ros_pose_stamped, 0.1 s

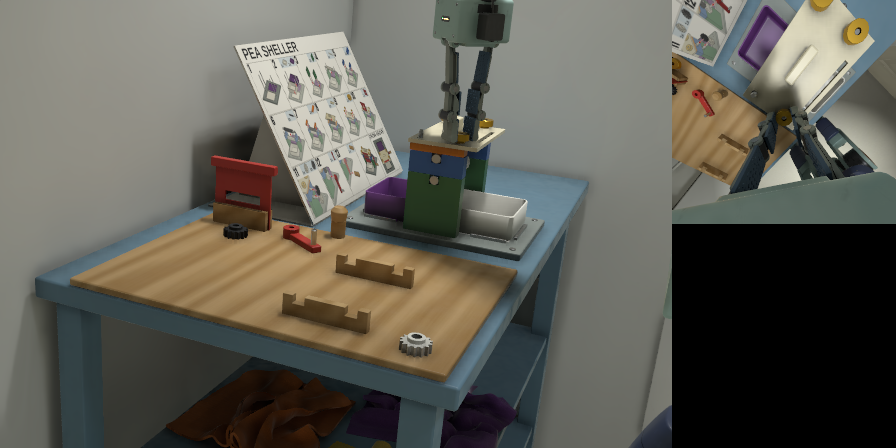R 412 -171 1041, 0 0 -100, -60 -80 0, 25. Base. Camera 116 995 1262, 36 -88 -31, -91 -40 6
pose: {position: {x: 0.4115, y: -0.1705, z: 1.0410}, orientation: {x: 0.948, y: -0.318, z: 0.000, w: 0.002}}
gripper: {position: 0.0249}
base: {forward: 0.0000, left: 0.0000, turn_left: 0.000}

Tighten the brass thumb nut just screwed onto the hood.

pose: {position: {x: 0.4106, y: -0.1702, z: 1.0410}, orientation: {x: 0.846, y: -0.534, z: 0.000, w: 0.002}}
gripper: {position: 0.0000}
base: {forward: -0.0001, left: -0.0001, turn_left: 0.000}
